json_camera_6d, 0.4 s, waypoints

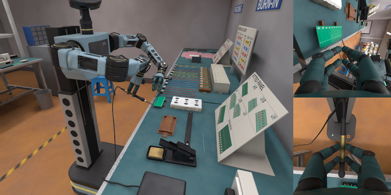R -95 -28 1047, -36 80 47, 20 -43 88, 6, tips 18 -10 130, 19 13 130, -19 12 130, -19 -11 130. L 63 -57 1124, -27 78 -57, -14 -61 -78, 0, tips 19 7 131, 19 -8 131, -19 -7 131, -19 8 131. Base. Camera 523, -1 -90 -44
{"right": {"position": [-0.095, -0.028, 1.047], "rotation": [-0.912, -0.410, 0.006, 0.198, -0.429, 0.881], "gripper": 0.006, "thumb": [0.018, -0.010, 0.130], "index": [0.019, 0.013, 0.130], "middle": [-0.019, 0.012, 0.130], "ring": [-0.019, -0.011, 0.130]}, "left": {"position": [0.063, -0.057, 1.124], "rotation": [0.952, 0.127, -0.278, -0.145, -0.615, -0.775], "gripper": 0.000, "thumb": [0.019, 0.007, 0.131], "index": [0.019, -0.008, 0.131], "middle": [-0.019, -0.007, 0.131], "ring": [-0.019, 0.008, 0.131]}, "base": [0.000, 0.000, 0.000]}

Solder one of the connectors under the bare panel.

{"right": {"position": [-0.095, -0.030, 1.046], "rotation": [-0.912, -0.411, 0.005, 0.198, -0.429, 0.881], "gripper": 0.000, "thumb": [0.019, 0.015, 0.115], "index": [0.019, -0.025, 0.102], "middle": [-0.019, -0.025, 0.103], "ring": [-0.019, 0.021, 0.111]}, "left": {"position": [0.063, -0.062, 1.124], "rotation": [0.952, 0.127, -0.278, -0.145, -0.614, -0.776], "gripper": 0.000, "thumb": [0.019, 0.005, 0.130], "index": [0.019, -0.007, 0.130], "middle": [-0.019, -0.007, 0.130], "ring": [-0.019, 0.007, 0.130]}, "base": [0.000, 0.000, 0.000]}
